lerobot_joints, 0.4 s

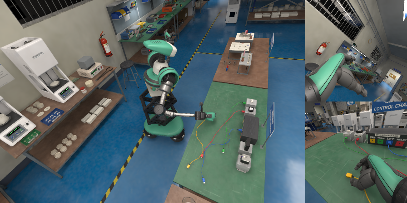R joints -35 32 55 108 97 -53 3, 354 -512 38, 37 59 -72, 85 -53 0, 18, tips 15 24 124, 15 70 125, 7 43 74, -10 40 66, -21 40 59. L joints 38 24 20 141 -53 -85 83, 382 528 465, 70 71 -7, 64 -66 -39, 96, tips 15 12 123, 21 -106 124, 4 -106 125, -13 -107 122, -28 -104 102. Torso joints 151. Base. Camera -220 -1324 1170, 7 73 -68, 95 -26 -18
{"right_j1.pos": -34.8, "right_j2.pos": 32.2, "right_j3.pos": 55.0, "right_j4.pos": 108.0, "right_j5.pos": 96.8, "right_j6.pos": -52.7, "right_j7.pos": 3.2, "right_grip.pos": 18, "right_thumb_x.pos": 15.0, "right_thumb_y.pos": 23.8, "right_thumb_z.pos": 124.3, "right_index_x.pos": 15.2, "right_index_y.pos": 69.8, "right_index_z.pos": 125.4, "right_middle_x.pos": 6.6, "right_middle_y.pos": 43.1, "right_middle_z.pos": 74.2, "right_ring_x.pos": -9.9, "right_ring_y.pos": 39.9, "right_ring_z.pos": 66.0, "right_little_x.pos": -21.1, "right_little_y.pos": 39.5, "right_little_z.pos": 59.1, "left_j1.pos": 38.0, "left_j2.pos": 23.6, "left_j3.pos": 20.0, "left_j4.pos": 141.4, "left_j5.pos": -52.7, "left_j6.pos": -84.7, "left_j7.pos": 82.7, "left_grip.pos": 100, "left_thumb_x.pos": 15.0, "left_thumb_y.pos": 12.0, "left_thumb_z.pos": 123.1, "left_index_x.pos": 21.1, "left_index_y.pos": -105.7, "left_index_z.pos": 124.2, "left_middle_x.pos": 3.9, "left_middle_y.pos": -106.2, "left_middle_z.pos": 125.3, "left_ring_x.pos": -12.6, "left_ring_y.pos": -106.9, "left_ring_z.pos": 121.5, "left_little_x.pos": -28.1, "left_little_y.pos": -104.4, "left_little_z.pos": 102.2, "t1.pos": 151.3, "forward.pos": 0.0, "left.pos": 0.0, "turn_left.pos": 0.0}

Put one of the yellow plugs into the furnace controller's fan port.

{"right_j1.pos": -33.5, "right_j2.pos": 31.8, "right_j3.pos": 50.7, "right_j4.pos": 108.7, "right_j5.pos": 94.0, "right_j6.pos": -49.4, "right_j7.pos": 4.2, "right_grip.pos": 18, "right_thumb_x.pos": 14.9, "right_thumb_y.pos": 24.3, "right_thumb_z.pos": 123.9, "right_index_x.pos": 14.9, "right_index_y.pos": 69.7, "right_index_z.pos": 125.3, "right_middle_x.pos": 6.6, "right_middle_y.pos": 43.2, "right_middle_z.pos": 74.4, "right_ring_x.pos": -9.9, "right_ring_y.pos": 39.9, "right_ring_z.pos": 66.1, "right_little_x.pos": -20.9, "right_little_y.pos": 39.6, "right_little_z.pos": 59.1, "left_j1.pos": 38.0, "left_j2.pos": 23.6, "left_j3.pos": 20.0, "left_j4.pos": 141.4, "left_j5.pos": -52.7, "left_j6.pos": -84.7, "left_j7.pos": 82.7, "left_grip.pos": 100, "left_thumb_x.pos": 15.0, "left_thumb_y.pos": 12.0, "left_thumb_z.pos": 123.1, "left_index_x.pos": 21.1, "left_index_y.pos": -105.6, "left_index_z.pos": 124.2, "left_middle_x.pos": 3.9, "left_middle_y.pos": -106.2, "left_middle_z.pos": 125.3, "left_ring_x.pos": -12.6, "left_ring_y.pos": -106.9, "left_ring_z.pos": 121.5, "left_little_x.pos": -28.1, "left_little_y.pos": -104.4, "left_little_z.pos": 102.2, "t1.pos": 151.3, "forward.pos": 0.1, "left.pos": -0.1, "turn_left.pos": 0.0}
